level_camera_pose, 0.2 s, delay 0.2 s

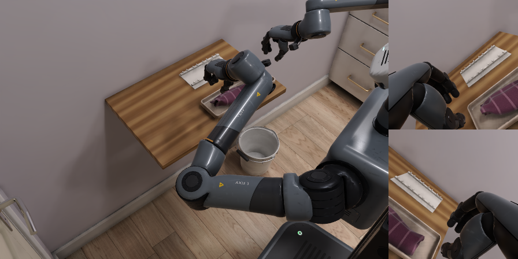R 258 895 1058, -9 99 9, -65 -13 75, 28, tips 17 24 123, 26 69 124, 6 69 125, -13 40 67. L 66 895 908, -9 99 9, 58 13 -80, 28, tips 17 -25 124, 26 -69 125, 6 -69 124, -13 -40 67. Base. Camera 1887, -1 78 63, 100 1 0
R565724515491599509435487575028t500500500i500500500m500500500r500500500 L516724477491599509558513420028t500500500i500500500m500500500r500500500 B500500500

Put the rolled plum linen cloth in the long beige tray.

done
